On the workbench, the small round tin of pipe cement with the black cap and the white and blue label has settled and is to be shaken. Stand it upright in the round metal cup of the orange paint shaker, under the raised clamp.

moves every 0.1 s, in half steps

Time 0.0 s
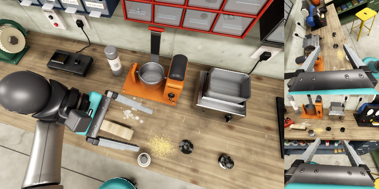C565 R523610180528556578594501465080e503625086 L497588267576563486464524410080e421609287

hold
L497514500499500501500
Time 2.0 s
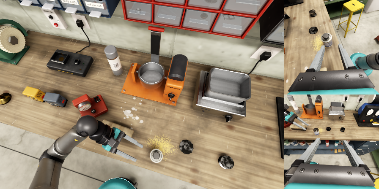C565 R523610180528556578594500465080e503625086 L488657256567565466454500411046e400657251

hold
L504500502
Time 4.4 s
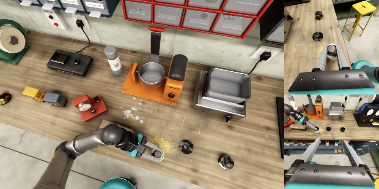C565 R523610180528556578594501465080e503625086 L510662254570566473464500407027e412659258

L499452542499496499500
L499446566499482499500e518482527
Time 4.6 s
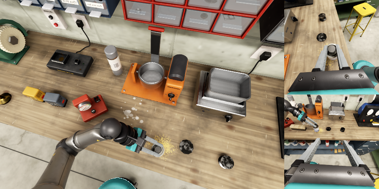C565 R523610180528556578594501465080e503625086 L510656260571565474466500406027e414657261

L499448583500468500500e516482523
L500452593500464500500
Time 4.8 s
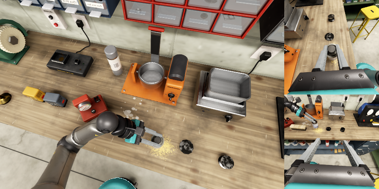C565 R523610180528556578594501465080e503625086 L510651269574565484479500402027e416655264

L498456598500462500500
L497458599500462500500
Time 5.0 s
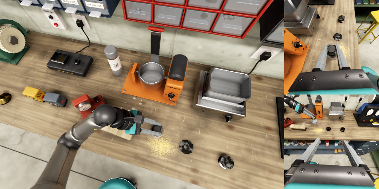C565 R523610180528556578594501465080e503625086 L510646280575566494493499400027e417652267

L497460599501462499500
L497462599501462499500
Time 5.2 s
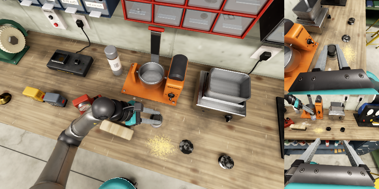C565 R523610180528556578594501465080e503625086 L510643288575566502503500400027e418649270

L497462599500462500500
L496464600500462500500
